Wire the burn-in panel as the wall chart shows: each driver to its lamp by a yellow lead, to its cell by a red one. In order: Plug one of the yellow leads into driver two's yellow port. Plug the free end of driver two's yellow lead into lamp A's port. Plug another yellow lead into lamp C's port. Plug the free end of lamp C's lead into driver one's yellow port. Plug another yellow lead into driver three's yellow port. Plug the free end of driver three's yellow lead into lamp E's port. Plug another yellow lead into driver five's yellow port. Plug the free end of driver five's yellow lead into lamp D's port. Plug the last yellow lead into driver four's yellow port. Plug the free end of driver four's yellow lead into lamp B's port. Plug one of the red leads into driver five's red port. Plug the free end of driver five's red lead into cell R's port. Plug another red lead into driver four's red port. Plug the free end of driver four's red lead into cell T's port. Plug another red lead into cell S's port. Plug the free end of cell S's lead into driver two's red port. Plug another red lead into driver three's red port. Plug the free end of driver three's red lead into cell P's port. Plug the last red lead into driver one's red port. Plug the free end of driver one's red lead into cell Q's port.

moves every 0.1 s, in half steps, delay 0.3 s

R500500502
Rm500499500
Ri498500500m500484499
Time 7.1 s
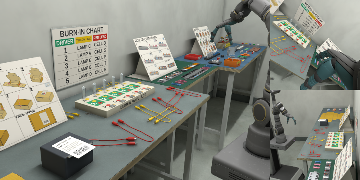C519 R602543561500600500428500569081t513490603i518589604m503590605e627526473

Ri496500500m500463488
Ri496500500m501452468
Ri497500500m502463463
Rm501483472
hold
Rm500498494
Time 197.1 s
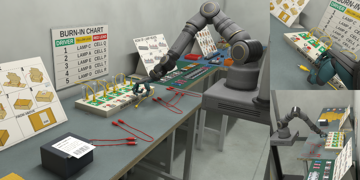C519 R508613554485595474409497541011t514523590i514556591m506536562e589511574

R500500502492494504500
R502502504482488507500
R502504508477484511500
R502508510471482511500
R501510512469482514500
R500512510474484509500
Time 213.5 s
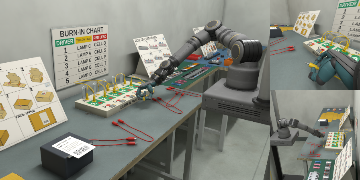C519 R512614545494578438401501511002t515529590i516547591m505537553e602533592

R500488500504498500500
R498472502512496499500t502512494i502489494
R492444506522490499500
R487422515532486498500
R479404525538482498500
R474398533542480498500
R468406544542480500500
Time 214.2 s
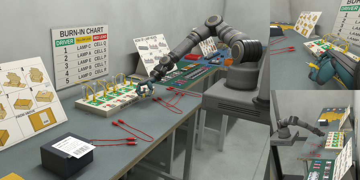C519 R512609547496583444400500508001t515529590i515547591m505537553e601527590

R464422548542478502500
R465450554542478504500
R465474554542478506500
R465490556542480508500
R465496554543480510500
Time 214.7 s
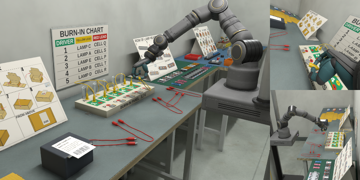C519 R506590555502596472400500493001t515529590i515547591m505537553e598506576

R465498556543480512500
R465500554543480512500
R465500556543480514500
R465500554541480516500
R467500556541478518500
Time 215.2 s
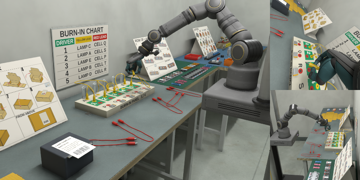C519 R498588568497600503403498477001t515529590i516547591m505537553e593505571

R467500556539478518500
R467502556539478520500
R467502556539480520500
R469504556539480522500
R469506556537478524500
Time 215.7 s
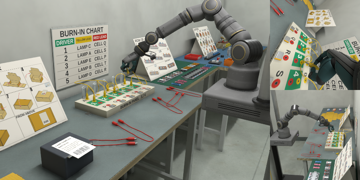C519 R490588581483594531408496461001t515529590i516547591m505537553e590507570

R471518554535478526500
R474534549533478526500
R480554539533478526500
R485568531531480526500
R491568520525484521500
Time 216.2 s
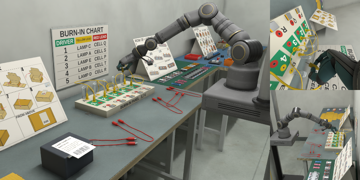C519 R482590593462577550417494445001t515529590i516547591m505537553e588513574

R493560514517488515500
R491544512508494510500
R487532515
R483518519
R479510521
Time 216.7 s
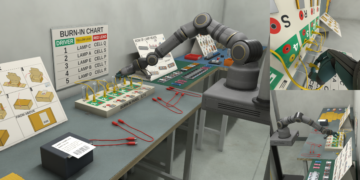C519 R478602599444560557425493434001t515529590i516547591m505537553e584525580

R481506521
R483504519
R489502513
R494500508
R498500504
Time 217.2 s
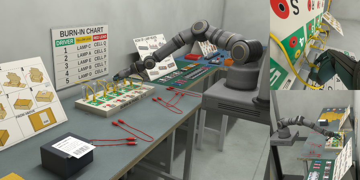C519 R474606603443559557426493434001t515529590i516547591m505537553e583533582

hold
hold
hold
hold
hold
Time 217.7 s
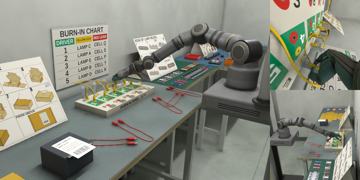C519 R473606604443559557426492434001t515529590i516547591m505537553e583536583

R500502498504500496500
R500506498506500494500
R498508498508500494500
R500512498506500494500
R500512500
R500514500
R500512500t501513494i502487493
R500512500
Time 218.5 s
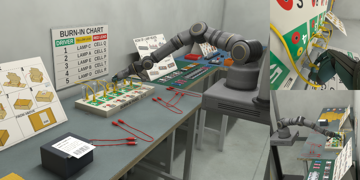C519 R473608604445558560425497433001t515529590i516547591m505537553e581535581

R502510500
R504510500
R506510500
R506512500
R506512500
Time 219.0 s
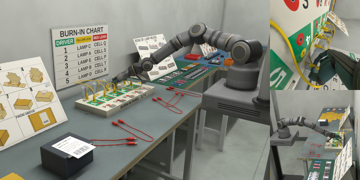C519 R473610604445558560425498433001t514529590i517547592m505537553e580536581

hold
hold
hold
R504502502
R502494500
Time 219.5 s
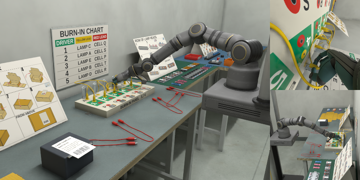C519 R473610603445558560425498433001t513529590i517547592m505537553e580536580

R502488500
R500484500
R500486500i501486492
hold
hold
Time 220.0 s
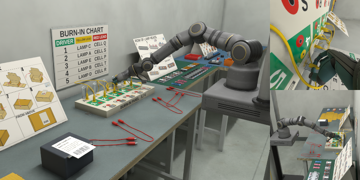C519 R473610603445559560425498434001t514529590i517547592m505537553e580535580

R500498500t503514492
hold
hold
hold
R500500502496500504500
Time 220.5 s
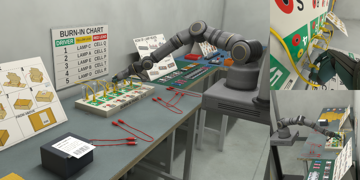C519 R473608603445559560425499433001t514528591i516546592m505537553e580534580

R500502502492500508500e519528523
R502504504491500510500
R502504504492500508500
R502504502494500506500
R500506502
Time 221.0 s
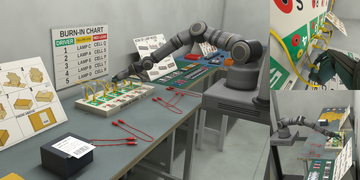C519 R473608603444559559425496433001t514528591i516546592m505537553e581535581

R500508500
R500510500
R502510500
R504510498
R504510498
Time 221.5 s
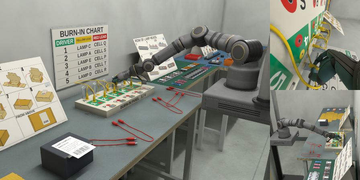C519 R473610603442559556426490434001t514528591i516546592m505537553e584540584

R504508496
hold
hold
hold
R502508498t504517491i503485490
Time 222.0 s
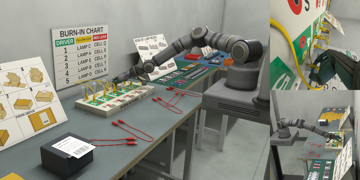C519 R473611603442558557426490434001t513528591i516546592m505537553e583541584

R502510498t504520488i504481486
R504512498t504521487
R502510498
R502512498
R502512500
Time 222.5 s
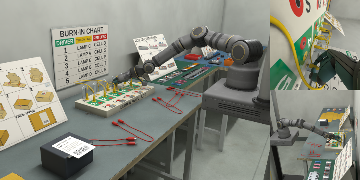C519 R474612603442558557426490434001t513529591i516546592m505537553e583541584

hold
Rt506521487i505481485
hold
hold
R504512502
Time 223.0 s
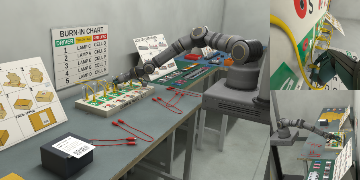C519 R474612603441558557426490434000t511529590i515547592m505537553e583541584

R504516502
R504518502
R504520502
R504520502
R504522502
hold
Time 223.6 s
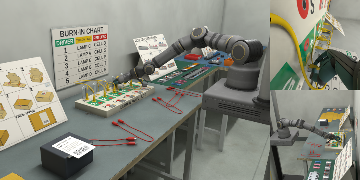C519 R474613603441558557426489434000t511529590i515547592m505537553e583542584

hold
R502506502
R502500500
R502496500
R500492498
hold
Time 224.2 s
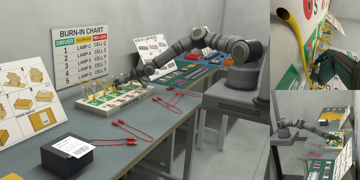C519 R474614603441558556426489434000t511529590i515547592m505537553e583542584

hold
R502494500
hold
hold
hold
